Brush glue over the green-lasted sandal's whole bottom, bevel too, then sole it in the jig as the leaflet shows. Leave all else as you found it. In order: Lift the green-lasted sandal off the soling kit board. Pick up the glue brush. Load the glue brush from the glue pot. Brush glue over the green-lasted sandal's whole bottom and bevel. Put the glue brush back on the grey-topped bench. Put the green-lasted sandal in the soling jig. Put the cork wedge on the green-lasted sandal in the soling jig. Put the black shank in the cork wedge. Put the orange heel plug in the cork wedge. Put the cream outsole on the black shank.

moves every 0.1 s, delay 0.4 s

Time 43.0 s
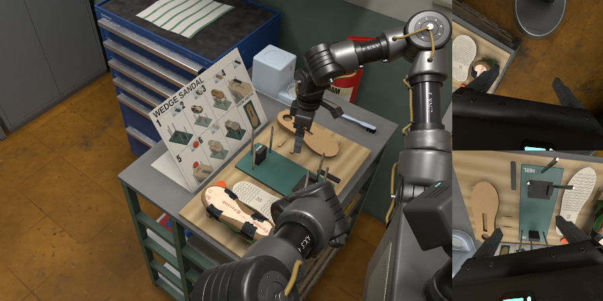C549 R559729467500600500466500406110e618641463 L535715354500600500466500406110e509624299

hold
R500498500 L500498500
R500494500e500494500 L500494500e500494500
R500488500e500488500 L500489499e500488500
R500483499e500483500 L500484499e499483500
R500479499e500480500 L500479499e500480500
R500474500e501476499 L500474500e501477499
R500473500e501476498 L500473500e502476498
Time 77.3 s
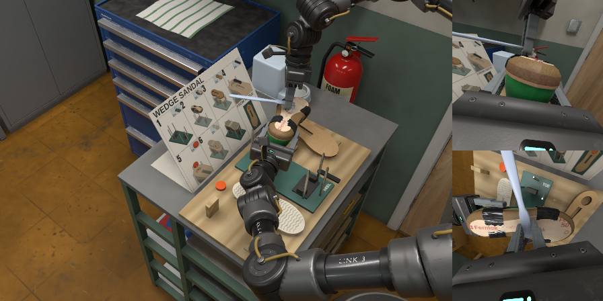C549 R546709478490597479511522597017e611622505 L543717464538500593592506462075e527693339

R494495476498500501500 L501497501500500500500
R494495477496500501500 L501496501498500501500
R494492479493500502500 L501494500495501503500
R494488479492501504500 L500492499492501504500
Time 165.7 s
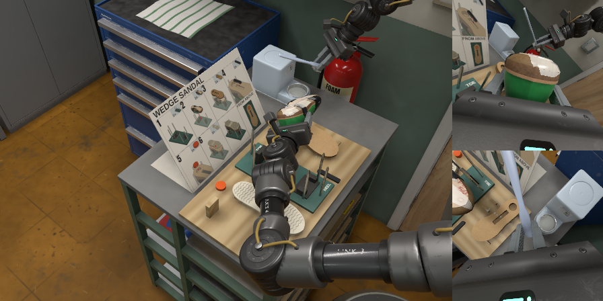C549 R580716537448585499475486596017e675632530 L553714472529523593589457483073e525689345

R498473451495513497500e479476496
R491479449493515497500e465474494
R480489451491516497500e451476491
R470498453490516496500
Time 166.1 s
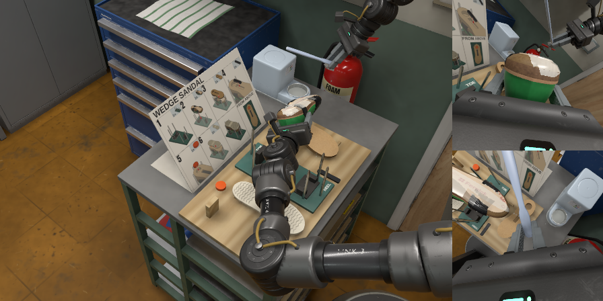C549 R584701519451587501486491599017e676623528 L553714472529523593589457483073e525689345

R465499454488513495500
R464495455487508495500
R465487455486502495500
R468483456485498495500e464492484
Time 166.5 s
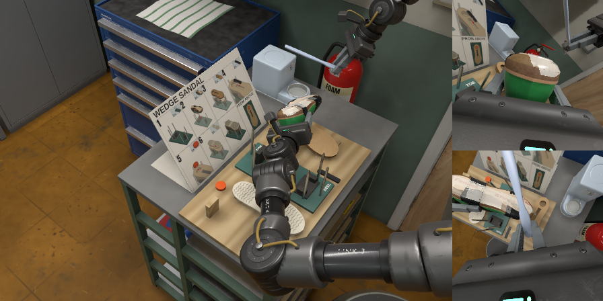C549 R579694498455589503508501600017e657614525 L553713472529523593589458483073e525689345

R470482459485496495500e469494485
R472485464487495496500e473499487
R477498471490496497500e476506490
R483511479494497499500
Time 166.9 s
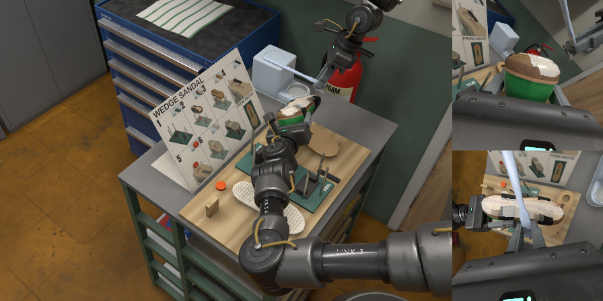C549 R564691479463592489518519596017e638610518 L553714472529523593589457483073e525689345

R489516487497499500500
R494513494
R498507497
hold
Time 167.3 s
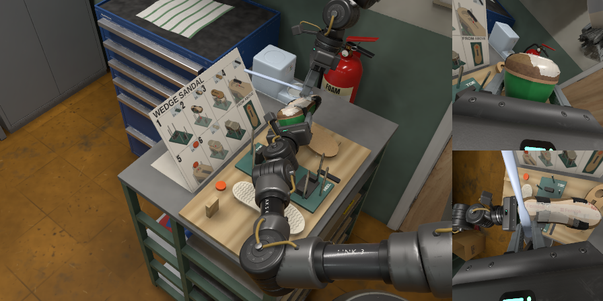C549 R553688465470591472515534593017e627612513 L553714472529523593589457483073e525689345

R501500499
hold
hold
R500503499
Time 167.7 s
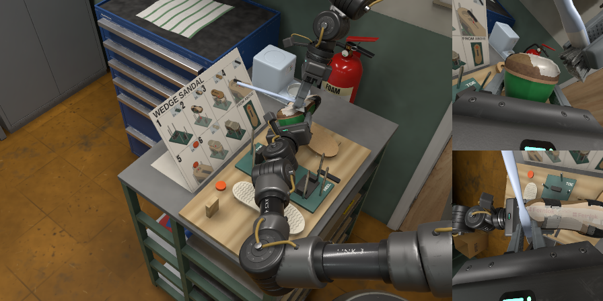C549 R550693462470590470514535592017e624614512 L553714472529524593589457483073e525689345

R499507500
R501511503499502503500 L501500500504500498500
R505513508498503505500 L501502500507500496500
R508515511499503505500 L502501501509500495500
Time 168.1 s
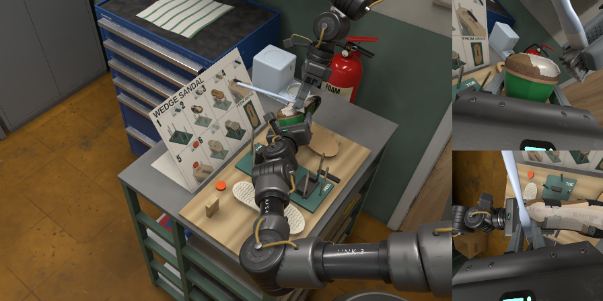C549 R550693462469590470514535593017e624615512 L553714472529523593589457483073e525689345

R508512511500502503500 L501498502508499496500
R503505502501501499500 L500494500503499498500
R497499493502499497500 L499491498498500501500
R493493487502497495500 L499491497495500503500
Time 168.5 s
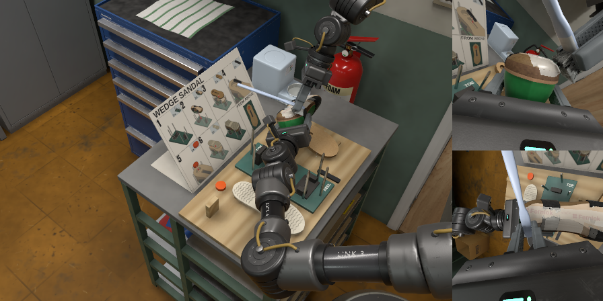C549 R551697464464588469515538591017e629620516 L553716472530518594587455480073e528694345

R493492487502497495500 L501494497494501504500
R498499496500499500500 L502497500499501501500
R504507506499502504500 L502501502505500498500
R509512512498503504500 L503503503508500496500
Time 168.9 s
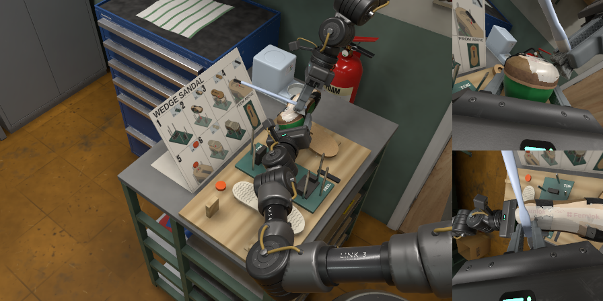C549 R552697465465589470515536592017e626618515 L552714472529517594587455481074e527692344

R508511512499502503500 L502500502508500496500
R503505503500500500500 L500496499503500498500
R497497492502499498500 L499493497497500502500
R493491486502497496500e483484486 L498492496494500504500
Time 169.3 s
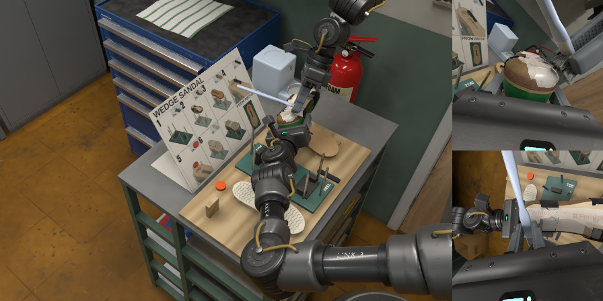C549 R550697463466589470515536592017e626619515 L553715472530519594588456481073e527692345

R493492486502497495500e482486486 L500495498494500503500
R498499496500499499500e494499496 L502498500499500501500
R505507507499502504500e510508508 L503502501505500498500
R510511515499503504500e517511513 L503503502509500495500
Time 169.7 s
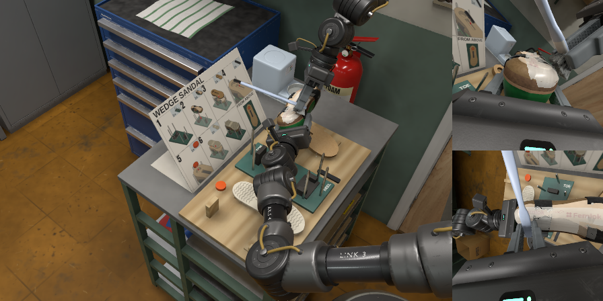C549 R551697465465589471515536592017e626618514 L553714472530517594587456480074e527692344

R511509516500503503500 L502501502510500495500
R509503511501502501500 L500500500508500496500
R507496506 L500500498504500498500
R507497509502501500500 L500500498502500498500
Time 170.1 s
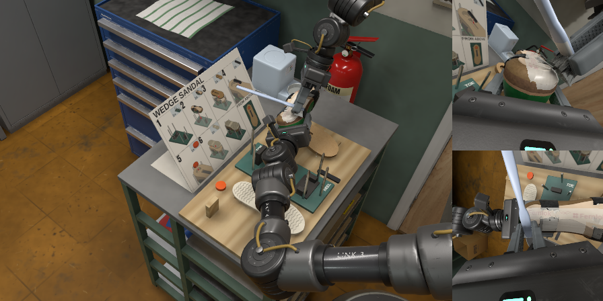C549 R551697464465589471514536592017e627618515 L553715472530517594587455480073e528694344

R510502516504501501500 L500500499503500498500
R517506527508502501500
R524508535511502500500 L502500501
R528507537511502500500e526495509
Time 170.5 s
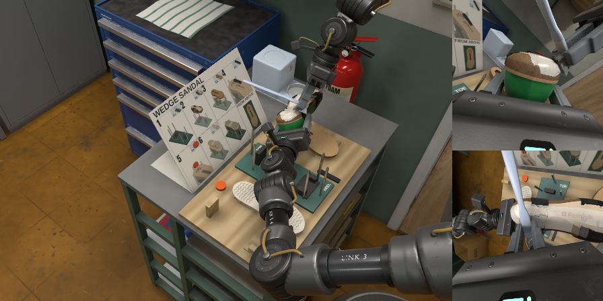C549 R554698468463589472516535592017e632619518 L553715473531508595585453476073e531697344

R530506536509503501500e532499511
R529508537502504505500e549513517
R527512538492504509500e565529520
R521517539479504510500e569539517
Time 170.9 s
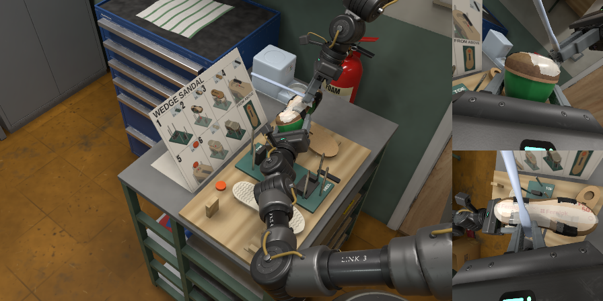C549 R562701481462591484518524595017e641618522 L553716473531506595585453476073e531698344

R513518538468503510500e554540509
R504520534464499504500
R497518528465496499500
R493514519473495496500
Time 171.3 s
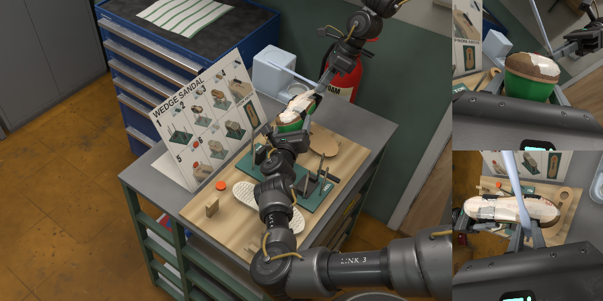C549 R573705496454587483521529593017e665628529 L553716472531506595585453476073e531698344

R494509511483496495500
R498504504492497497500
hold
hold
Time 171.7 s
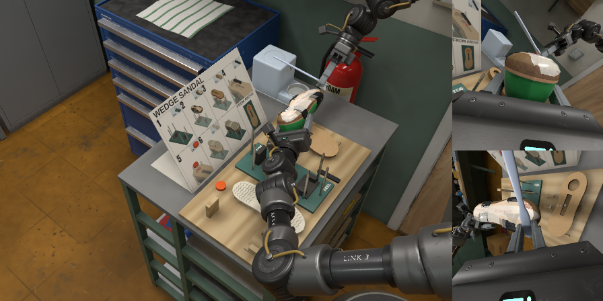C549 R575714511452567443519571568017e664641530 L553716473531506595585453476073e531698344

hold
hold
hold
R499500499 L499499499
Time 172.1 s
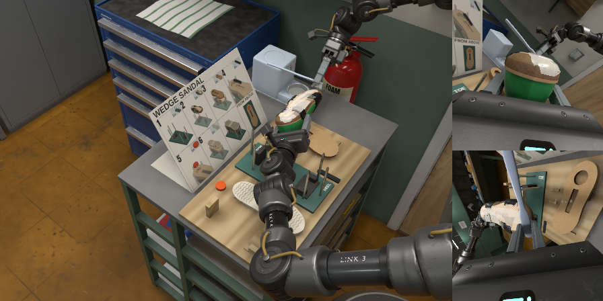C549 R574715513457562434520577560017e659642529 L553716473531506595585453476073e531698344

R499499499
hold
hold
hold
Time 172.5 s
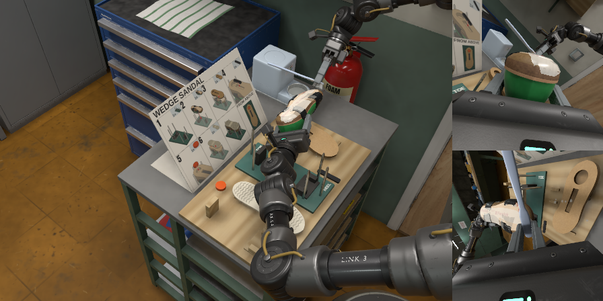C549 R574715513457562435520577560017e659642529 L553716473531506595585453476073e531698344

hold
hold
hold
hold
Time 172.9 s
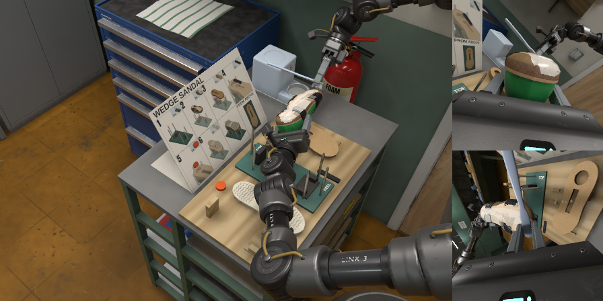C549 R573715512457562435520577560017e659642529 L553716473531506595585453476073e531698344

R498502497
R497504493502501501500
R500499486512504504500
R504491480524508507500
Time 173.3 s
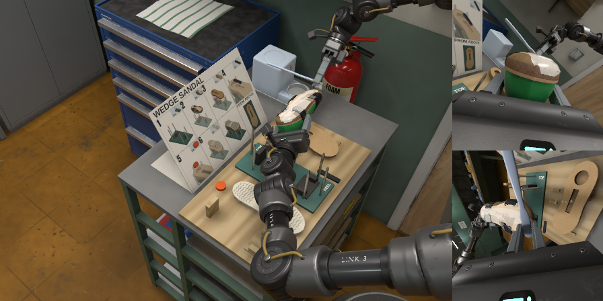C549 R573715512457562435520577560017e659642529 L553716473531506595585453476073e531698344

R504486474534508506500 L502495500
R501485472538506502500
R497487475533503498500e479471497
R493492481523501496500e467475495
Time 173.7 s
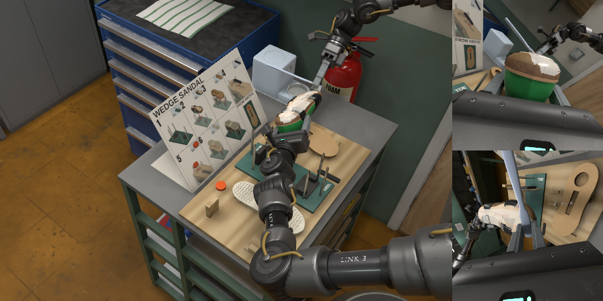C549 R573716509452568444519570568017e667640530 L552717473531507595585453476073e531698344

R496499493508500498500e486490498
R502505507492500501500e512509502
R507509517478499503500
R508512522470498504500
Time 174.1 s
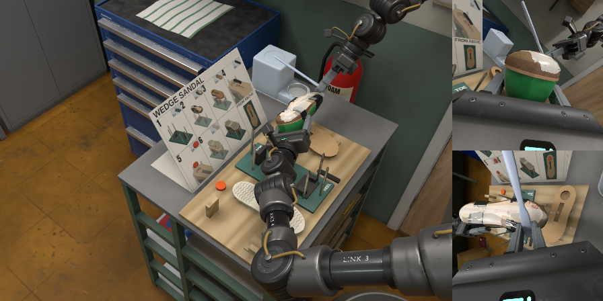C549 R573710499447584485524531592017e663630529 L553716472531508595585453476073e531697344

R503513523468496501500
R498513521469494497500
R494511515475494495500
R495508509484495496500 L499499498502500499500
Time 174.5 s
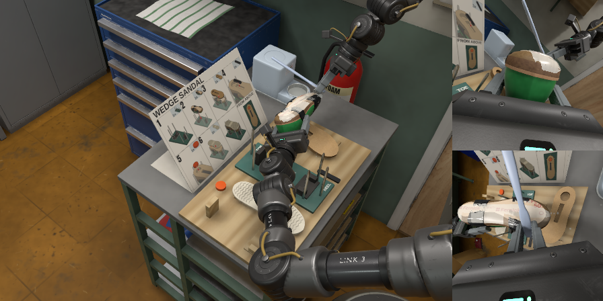C549 R573712502447580471522546586017e670636530 L553716473530508595585453477074e531698344

R500501501497499499500
R504495493509503503500
R506489486520506506500
R504486480528507505500
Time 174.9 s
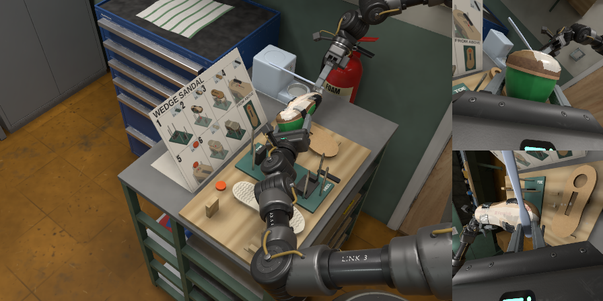C549 R572717510454563438520576562017e661644529 L552716473531507595585453476073e531698344

R500487477532506502500
R497489478531504498500e486475498
R495491481526502496500
R495494487517500496500
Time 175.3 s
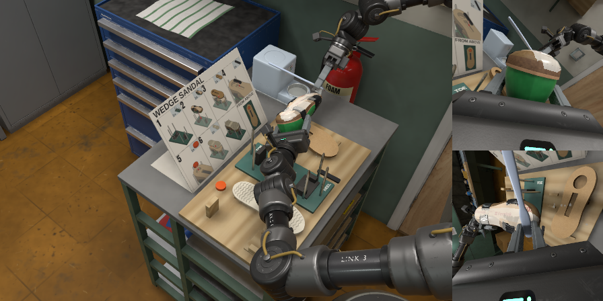C549 R574715507448571452520565574017e670639530 L553716473531507595585453476073e531698344

R499500498503500499500
R503504508490500503500
R506508517479499504500
R506511522471498504500 L502497501
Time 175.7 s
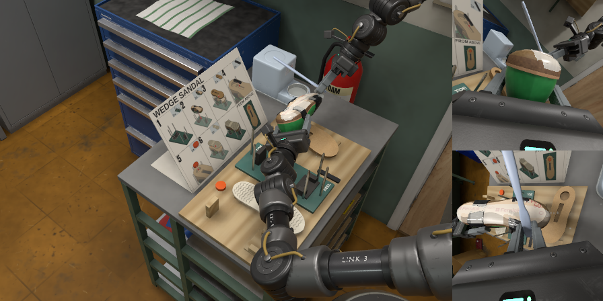C549 R573710498448584487524530592017e662630529 L553716472530506595585453476073e531698344

R502513522467496501500
R498513520468494497500
R495511514475493495500
R496507508485495496500
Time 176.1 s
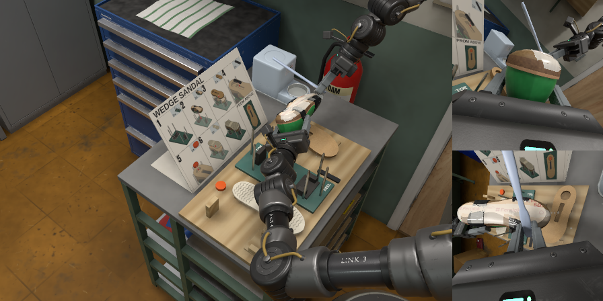C549 R574712502446579471523547585017e670637530 L553716473530507595585453477073e531698344

R500501499499499500500
R504494492511504504500
R505488484523507505500
R504486478531507504500e523478500
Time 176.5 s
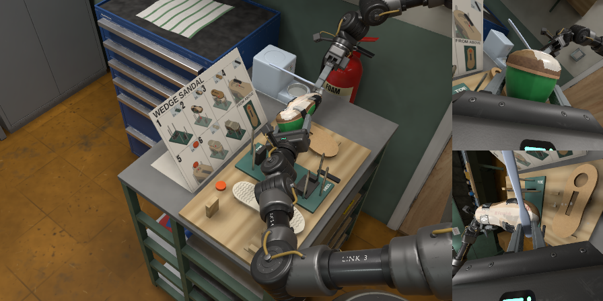C549 R573718510453562437520577561017e661644529 L552716473530507595585453476073e531698344

R498485474535505500500e498471499
R493487473535503495500
R487488472530500492500
R483491471524499490500
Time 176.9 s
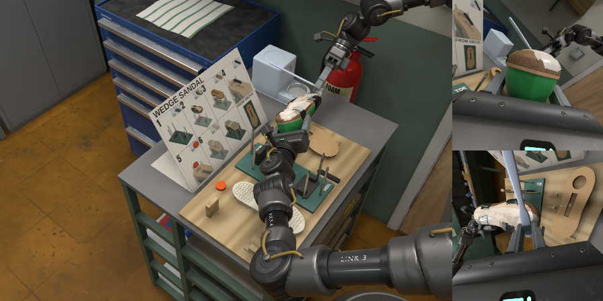C549 R574715506447571454521563575017e671639530 L553716473531507595585453476073e531698344

R480493473515499492500
R479494475508500495500
R483496480
R489497487500500500500
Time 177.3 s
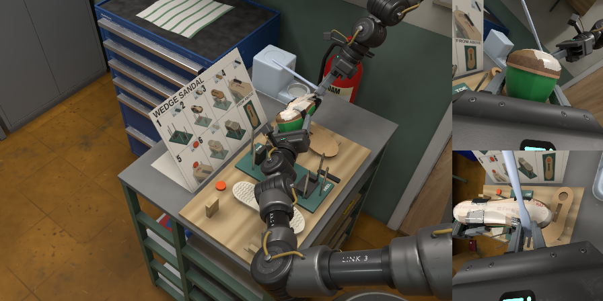C549 R571710494451587493525522594017e651626526 L553716473530507595585453477073e531698344

R499500499
R509503510
R518506519497501502500e533508514
R523507524493501505500e550514518
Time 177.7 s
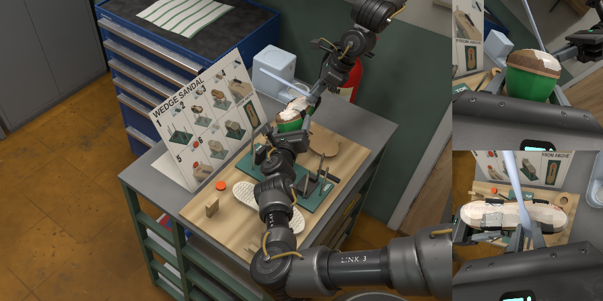C549 R563707485457590503526510596017e636621520 L552716473530507595585453477073e531698344

R521507524490501506500e556521518
R515506518490501506500e545520512
R503502504498500502500e511506503
R492497488506499497500
